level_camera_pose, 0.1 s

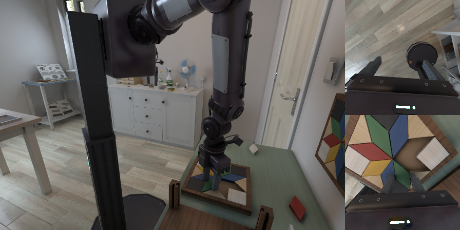R 133 408 461, 0 100 0, 39 0 -92, 42. L -148 198 1221, 0 100 0, 54 0 -84, 110. Base. Camera 442, 0 34 94, 100 -1 0
R533602365500600500539500408042 L463549555500600500554500416110 B500500500

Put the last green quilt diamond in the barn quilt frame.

R533602365500600500539500408052
